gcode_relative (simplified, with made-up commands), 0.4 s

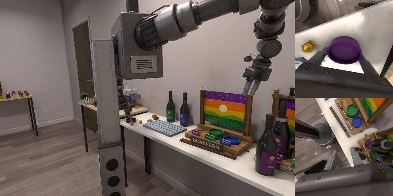R 506 -293 391, -4 34 -94, 99 10 0, 40. L 152 680 24, 34 -5 -94, 15 99 0, 97. Base. Camera -182 -925 542, 29 94 -19, 95 -31 -4

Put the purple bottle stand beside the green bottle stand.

T2 G91 G1 X0.5 Y-0.7 Z20.6 A0.0 B0.0 C0.0 S92.3
